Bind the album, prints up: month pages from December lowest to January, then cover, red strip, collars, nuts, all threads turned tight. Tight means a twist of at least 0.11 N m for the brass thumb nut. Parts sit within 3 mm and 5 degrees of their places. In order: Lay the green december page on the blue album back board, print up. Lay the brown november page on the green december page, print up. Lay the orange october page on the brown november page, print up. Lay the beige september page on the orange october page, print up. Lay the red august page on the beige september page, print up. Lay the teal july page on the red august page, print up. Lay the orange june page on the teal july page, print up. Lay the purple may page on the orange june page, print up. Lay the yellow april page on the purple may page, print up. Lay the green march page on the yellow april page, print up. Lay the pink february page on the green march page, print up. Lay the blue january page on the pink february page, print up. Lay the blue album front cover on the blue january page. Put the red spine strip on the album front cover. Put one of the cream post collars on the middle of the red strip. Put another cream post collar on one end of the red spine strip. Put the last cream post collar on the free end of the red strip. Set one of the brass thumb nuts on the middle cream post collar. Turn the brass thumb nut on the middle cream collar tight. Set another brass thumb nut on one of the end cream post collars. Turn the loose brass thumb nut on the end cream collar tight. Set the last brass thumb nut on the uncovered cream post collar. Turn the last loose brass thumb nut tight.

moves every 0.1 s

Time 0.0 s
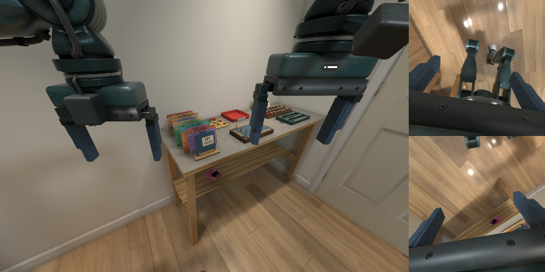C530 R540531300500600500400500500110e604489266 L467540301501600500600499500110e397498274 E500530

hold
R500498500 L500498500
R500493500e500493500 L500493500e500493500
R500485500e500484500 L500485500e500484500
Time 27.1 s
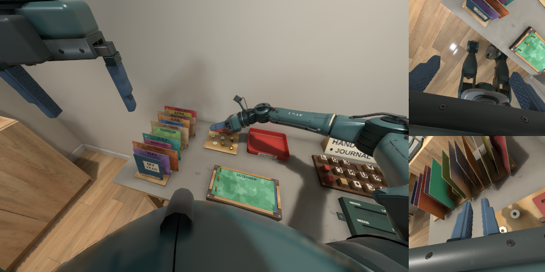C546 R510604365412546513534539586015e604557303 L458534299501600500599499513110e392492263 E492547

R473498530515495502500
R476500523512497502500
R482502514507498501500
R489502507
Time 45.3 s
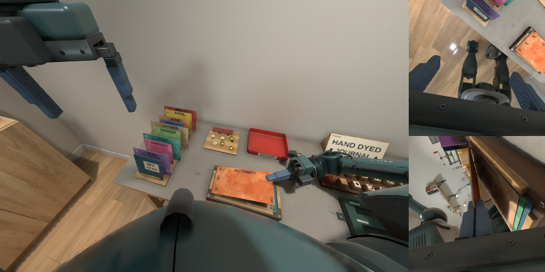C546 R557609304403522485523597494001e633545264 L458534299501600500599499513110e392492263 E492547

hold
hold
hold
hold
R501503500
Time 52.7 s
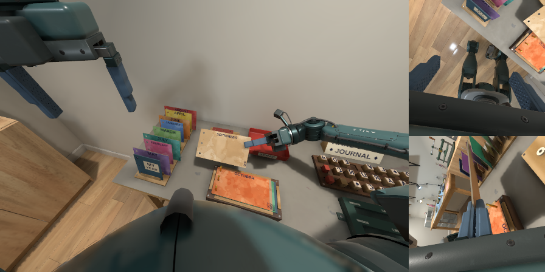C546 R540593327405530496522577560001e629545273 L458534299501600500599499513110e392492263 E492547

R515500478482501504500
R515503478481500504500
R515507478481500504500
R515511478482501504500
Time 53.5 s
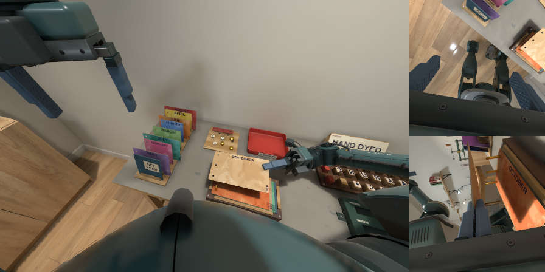C546 R553600308402513486511599509001e632545265 L458534299501600500599499513110e392492263 E492547

R511512484487501503500
R507512489491500502500
R503510494495500501500
R501507498
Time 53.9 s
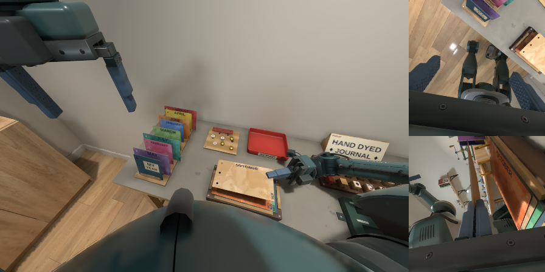C546 R556605304401508486509600498001e632547265 L458534299501600500599499513110e392492263 E492547

R500505500
hold
R500501500
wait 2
R500501499
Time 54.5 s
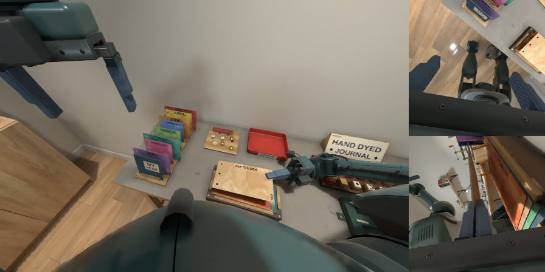C546 R555606304401508486509600498001e632547265 L458534299501600500599499513110e392492263 E492547

R499503499
R499505498
R499506499
R499507499499500499500
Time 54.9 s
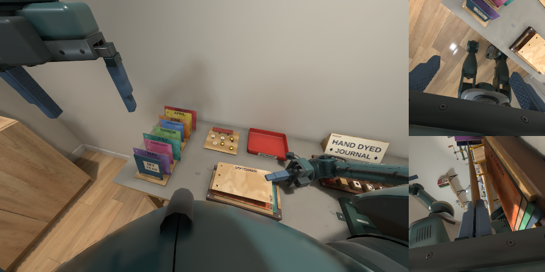C546 R555608303401508486509600498001e632548266 L458534299501600500599499513110e392492263 E492547

R499506500499500498500
R498503501498500494500
R498500501497500491500
R498499501498500492500
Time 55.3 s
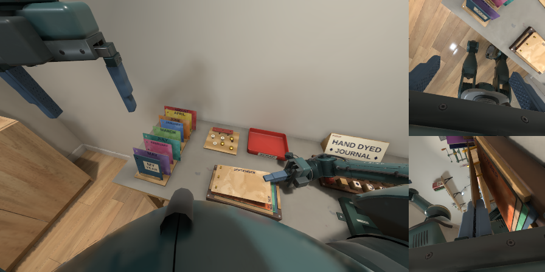C546 R554609304402516485517598495001e632547265 L458534299501600500599499513110e392492263 E492547

R499499501498500494500
hold
R500500500500500499500
hold
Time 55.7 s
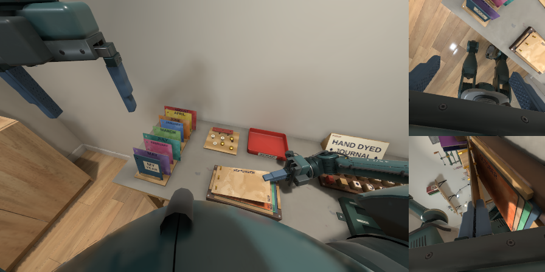C546 R554609304403521485522597493001e632546264 L458534299501600500599499513110e392492263 E492547

hold
R500500500500500500514
hold
hold
hold
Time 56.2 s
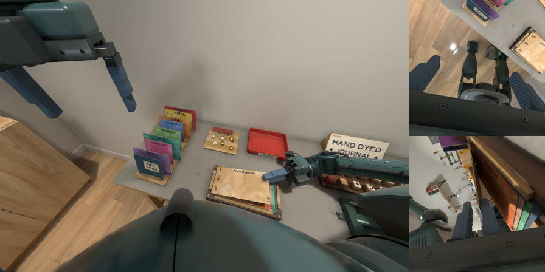C546 R554609304403521485523597493015e632546264 L458534299501600500599499513110e392492263 E492547

R501501500
R502504499
R505508498
R509512497
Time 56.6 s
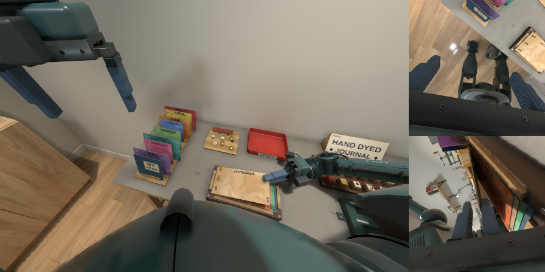C546 R555611303403521485523597493015e632546265 L458534299501600500599499513110e392492263 E492547

R514511496500500499500
R520506495
R520498495
R516489498502499500500
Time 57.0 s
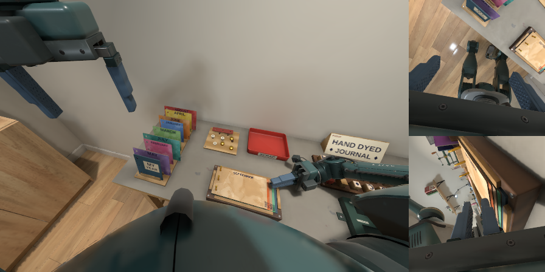C546 R563613301404522485523597493015e633546263 L458534299501600500599499513110e392492263 E492547

R506485507506499500500
R493486518510499499500
R482491527514498498500
R474494535517498498500
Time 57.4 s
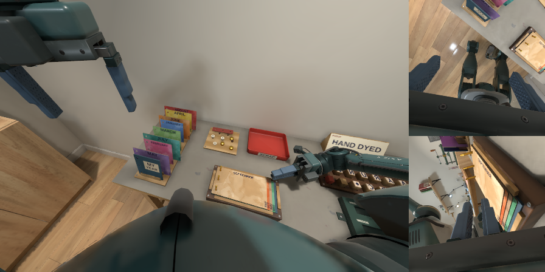C546 R561608308404526487525597507015e633545263 L458534299501600500599499513110e392492263 E492547

R470497540518498498500e491507526
R469498543518498497500e488507531
R468498544518498497500
R467499544519498498500
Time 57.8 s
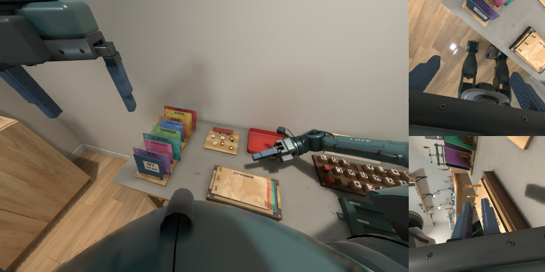C546 R548607326406533491528590534015e628548276 L458534299501600500599499513110e392492263 E492547

R467498543519498498500
R467498543519498498500
R467498544519498497500
R468499544518499497500
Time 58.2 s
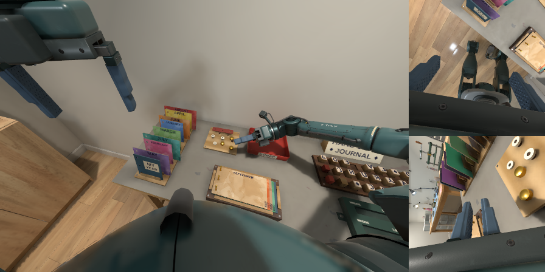C546 R534606345407538498529576559015e619553289 L458533299501600500599499513110e392492263 E492547

R468498544519499498500e472505530
R469498542519498498500
R468497543519498498500
R469497542518498497500
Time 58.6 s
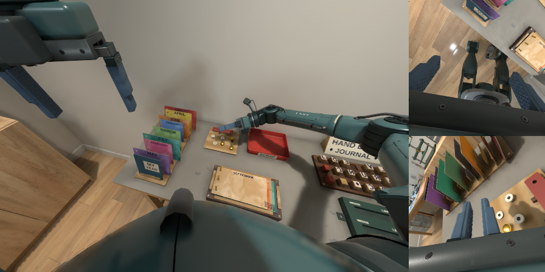C546 R520605365409540506529555578015e606556302 L458534299501600500599499513110e392492263 E492547

R469497542518498497500
R469497542519498498500
R470499537517499498500
R473500531513499498500
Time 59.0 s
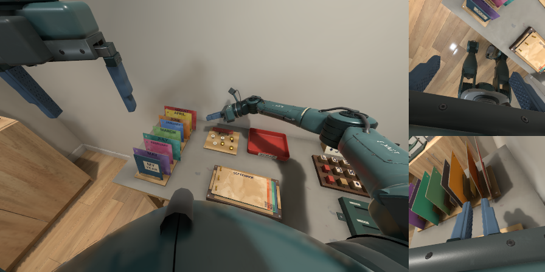C546 R507604382410541514528531591015e589559311 L458534299501600500599499513110e392492263 E492547

R478501522509500499500
R485503511
R493504504501500500500
R498501501501500500500
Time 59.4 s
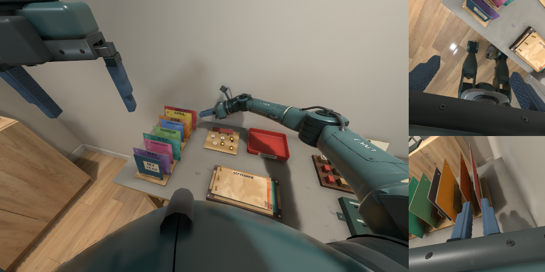C546 R500605389410541516528523593015e579561315 L458534299501600500599499513110e392492263 E492547

hold
hold
hold
R496502502499500500500
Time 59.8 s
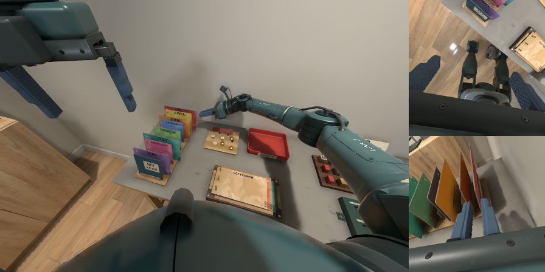C546 R500605389410541517528523593015e579561314 L458534299501600500599499513110e392492263 E492547

R491503503
R485505503499500500500
R482507504
R484507503
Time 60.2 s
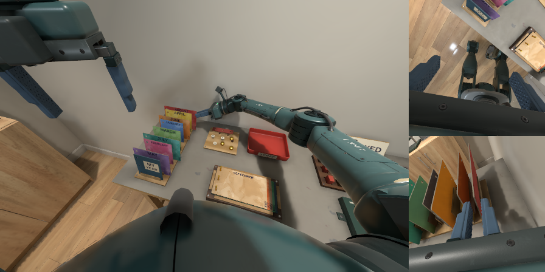C546 R494607390410541516528524593015e572562316 L458534299501600500599499513110e392492263 E492547

R488506502
R494503501
hold
hold
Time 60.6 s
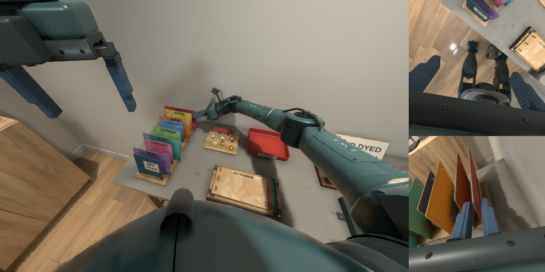C546 R491608391410541516528524593015e567563316 L458534299501600500599499513110e392492263 E492547

R500500500500500500485
hold
hold
hold
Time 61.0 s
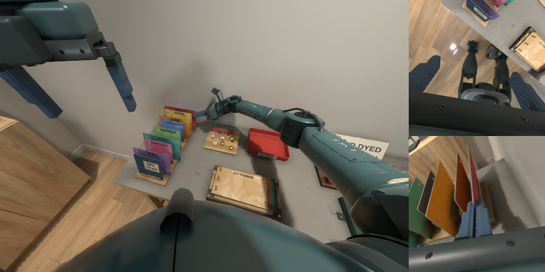C546 R491608391410541516528524593001e567563316 L458534299501600500599499513110e392492263 E492547

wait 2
R501496501
R503491500
R510486498
R519484494
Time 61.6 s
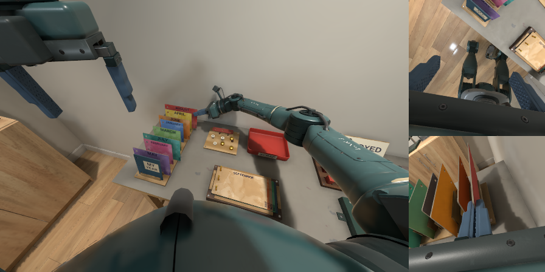C546 R493605391410541517528524593001e572561316 L458534299501600500599499513110e392492263 E492547

R531486488e541488494
R542492485
R548497484
R550499485
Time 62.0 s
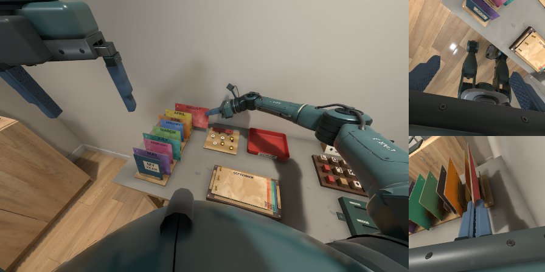C546 R509601385410541517528524593001e590557311 L458534299501600500599499513110e392492263 E492547

R551500485499500501500
R549500484498500501500
R540498480495500501500
R531497475491500502500
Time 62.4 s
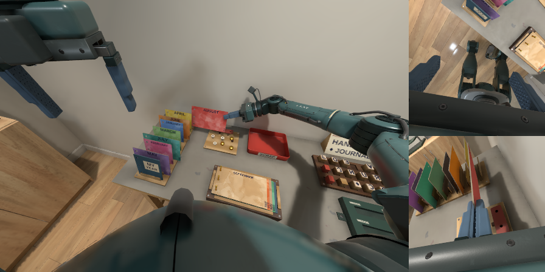C546 R529600377410541516528527592001e605556302 L458534299501600500599499513110e392492263 E492547

R521496470487500503500
R514494467484500503500e521489483
R511493465482501504500e519490484
R510493465482501504500e519490481
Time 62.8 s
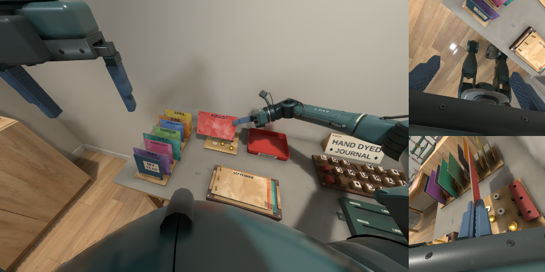C546 R537598363408539508527549583001e615552294 L458534299501600500599499513110e392492263 E492547

R510493464482501504500
R510492465482500504500
R511493465482500504500
R510493465482501504500
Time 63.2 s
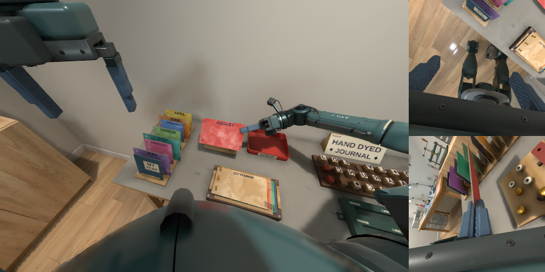C546 R541595347406534499525571566001e623549285 L458534299501600500599499513110e392492263 E492547

R510494464482501504500
R511496464482500504500
R511501465481500504500
R510505465481501504500
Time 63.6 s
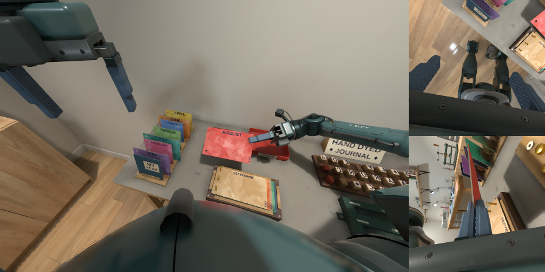C546 R545593332404527492521587544001e628547276 L458534299501600500599499513110e392492263 E492547

R510509465482501504500
R510511465482501505500
R511513465482501505500
R511513465482500504500
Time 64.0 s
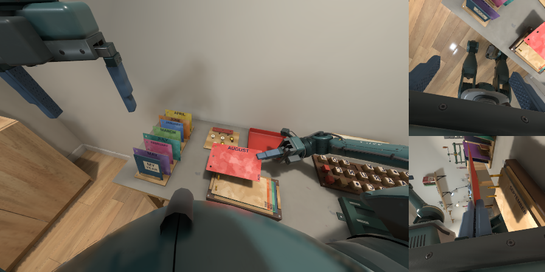C546 R550598316402517488515597518001e631546268 L458534299501600500599499513110e392492263 E492547

R509512469484500503500
R507511474487500503500
R505511483491500502500
R503511492
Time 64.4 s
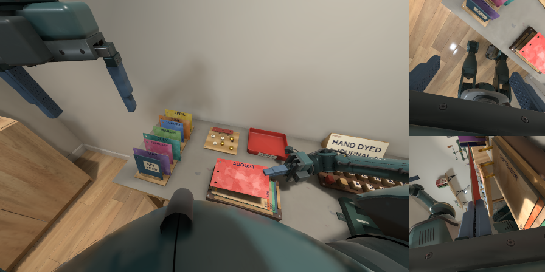C546 R553603305402510486510599498001e632547265 L458534299501600500599499513110e392492263 E492547

R501507497499500500500
R500504499
hold
R500501501
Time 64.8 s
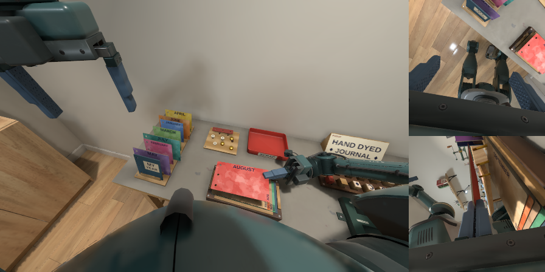C546 R553605304402510485510599497001e632547266 L458534299501600500599499513110e392492263 E492547

hold
R500500500
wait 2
R501501500
R501502500
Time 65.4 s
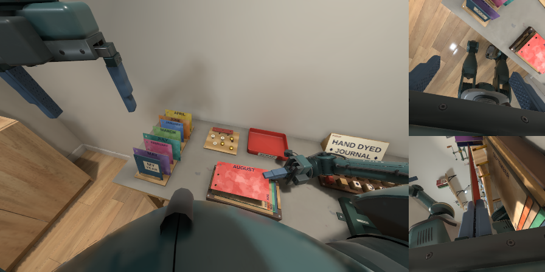C546 R553606304402510485510599497001e632547266 L458534299501600500599499513110e392492263 E492547

R501504500
R502505500
R501506500499500500500
R500506500499500498500
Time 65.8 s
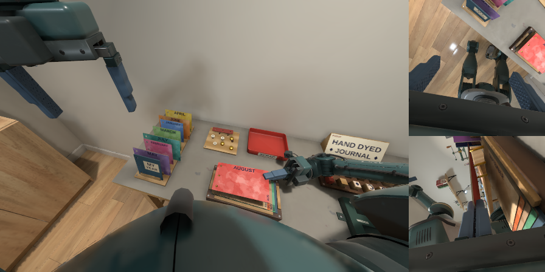C546 R554608304402510485510599497001e631548266 L458534299501600500599499513110e392492263 E492547

R499505501498500495500
R498502501498500492500
R498500501498500492500
R499499501498500494500
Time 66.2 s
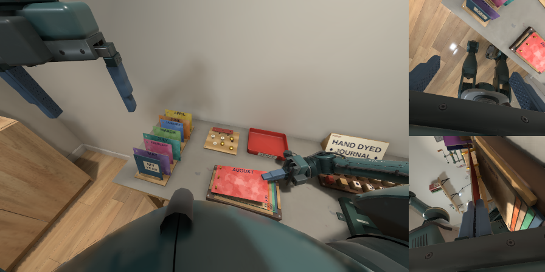C546 R553609305403519485520598494001e632547266 L458534299501600500599499513110e392492263 E492547

hold
hold
hold
R500500500500500500514
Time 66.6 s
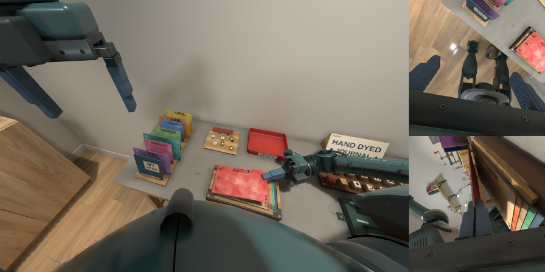C546 R553609305403521485522597493001e632546265 L458534299501600500599499513110e392492263 E492547

hold
hold
hold
R500502499
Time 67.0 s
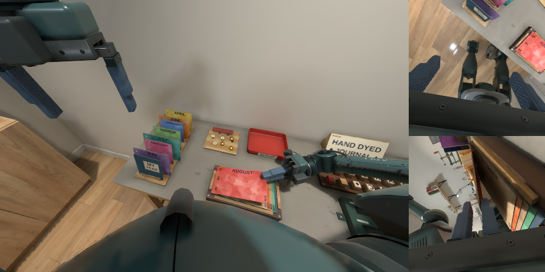C546 R553609305403521485522597493015e632546265 L458534299501600500599499513110e392492263 E492547

R502505499
R505508498
R510511497500500499500
R516510495
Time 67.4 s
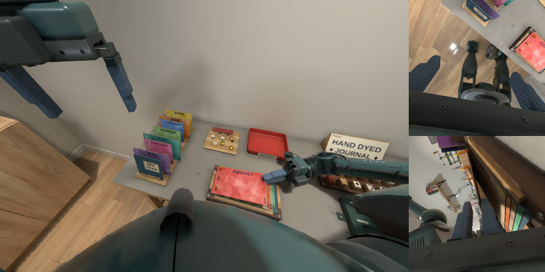C546 R555612304404522485523597493015e632547265 L458534299501600500599499513110e392492263 E492547

R521504494
R519495495501500500500
R513488498503500500500
R500486502507499499500
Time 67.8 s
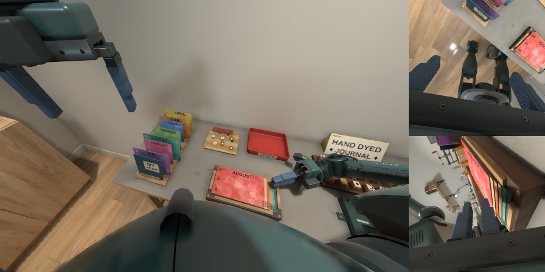C546 R563611302404522485523597495015e633545262 L458534299501600500599499513110e392492263 E492547

R486489507511498498500
R475492512515498498500
R468496515517498498500
R464497517518498498500
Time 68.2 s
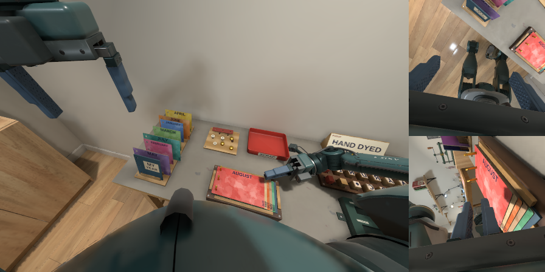C546 R554607307405528488526595515015e633544263 L458534299501600500599499513110e392492263 E492547

R462498518519498498500e494505519
R461497518519498498500
R461497518519498497500
R462498518519498497500
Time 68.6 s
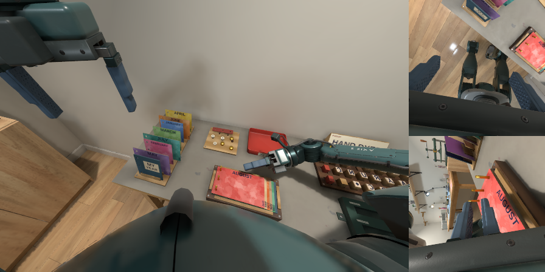C546 R537606315406535494529586542015e630547271 L458534299501600500599499513110e392492263 E492547

R462498518519498498500
R462497518518498498500
R462497518518498498500
R462497518519498498500
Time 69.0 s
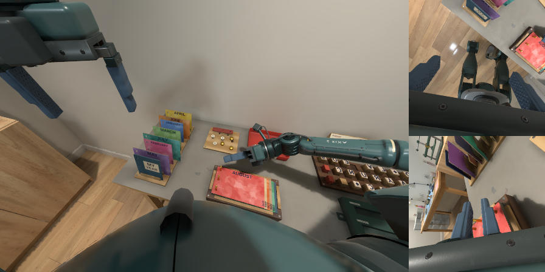C546 R520605323408539500530570565015e624551282 L458534299501600500599499513110e392492263 E492547

R463497518519498497500
R463497518519498497500
R463497518518498498500
R463497517518498498500
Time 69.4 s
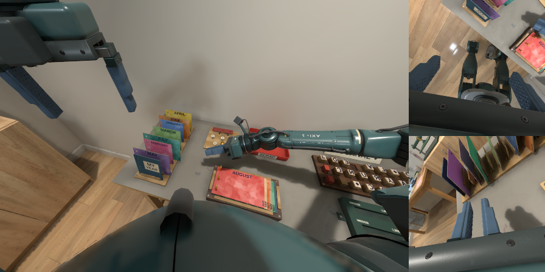C546 R504604331409541509530547583015e615554294 L458534299501600500599499513110e392492263 E492547

R463496517519498498500
R466498516517498498500
R469500514513499498500
R475502510509500498500
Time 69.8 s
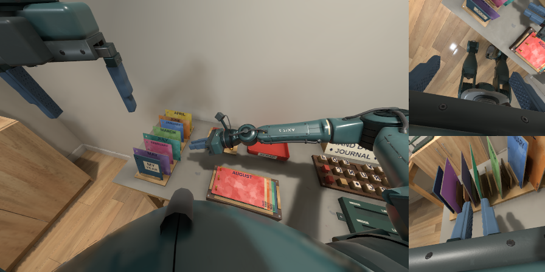C546 R489603338410541516528525593015e603552305 L458534299501600500599499513110e392492263 E492547

R484503505504500499500
R493502503
R498501501
hold
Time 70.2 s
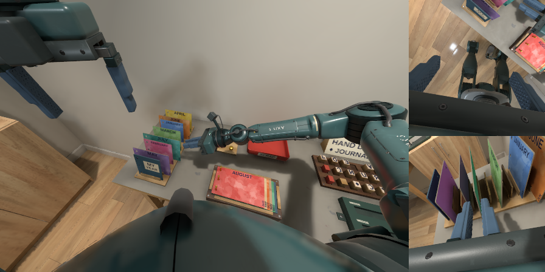C546 R484604340411541518528521594015e598551309 L458534299501600500599499513110e392492263 E492547

hold
R495502500
R490505501499500501500
R484508502498500501500
